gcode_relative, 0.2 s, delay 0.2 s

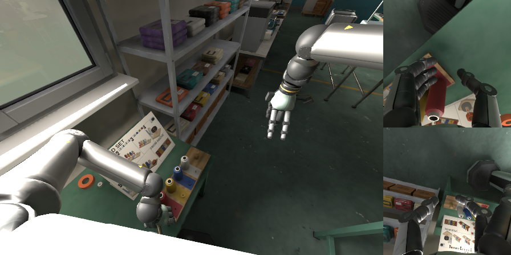R 607 -249 1221, 3 0 -100, -100 0 -3, 34, tips 0 -27 145, 23 103 129, 0 25 147, -23 102 130. L 213 163 902, 0 0 -100, -49 87 0, 40, tips 0 30 145, 23 -28 146, 0 -28 147, -23 -28 147. Base. Camera 133 12 1648, 65 11 -75, 16 -99 0

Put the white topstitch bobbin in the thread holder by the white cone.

T1 G91 G1 X0.0 Y0.3 Z0.1 A0.0 B0.0 C0.0 S33.8
T2 G91 G1 X-13.2 Y34.4 Z0.2 A0.0 B0.1 C1.0 S40.9
